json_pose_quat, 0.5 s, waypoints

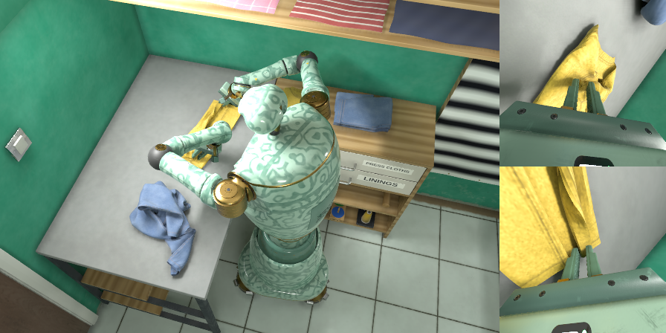R 576 -241 28, 53 11 -84, 82 16 54, 14. L 457 65 37, 45 37 -81, 63 51 58, 16. Base. Camera -374 668 1501, 36 -40 -84, -78 -63 -2
{"right": {"position": [0.576, -0.241, 0.028], "rotation": [0.177, 0.611, 0.739, 0.222], "gripper": 0.014}, "left": {"position": [0.457, 0.065, 0.037], "rotation": [0.131, 0.411, 0.859, 0.276], "gripper": 0.016}, "base": [0.000, 0.000, 0.000]}

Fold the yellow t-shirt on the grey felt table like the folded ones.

{"right": {"position": [0.570, -0.240, 0.036], "rotation": [0.153, 0.617, 0.748, 0.192], "gripper": 0.022}, "left": {"position": [0.450, 0.062, 0.043], "rotation": [0.117, 0.430, 0.862, 0.240], "gripper": 0.022}}
